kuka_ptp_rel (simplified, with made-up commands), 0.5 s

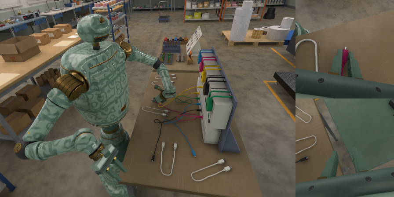R joints -28 48 26 139 64 -82 46, 369 -397 1022, 67 0 -75, 1 -100 1, 32. L joints 49 48 -80 102 142 -147 -83, 241 292 892, -68 26 -69, 35 94 0, 13. Torso joints 408. Base. Camera 653 -685 1674, -35 73 -58, 92 40 -5

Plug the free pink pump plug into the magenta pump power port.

R: PTP_REL {A1 -0.08, A2 0.07, A3 0.20, A4 0.18, A5 0.16, A6 -0.14, A7 0.14}
L: PTP_REL {A1 4.91, A2 3.85, A3 -3.37, A4 6.74, A5 2.83, A6 21.96, A7 7.15}
L: GRIP(0.5)
SET_torso({t1 -0.9})
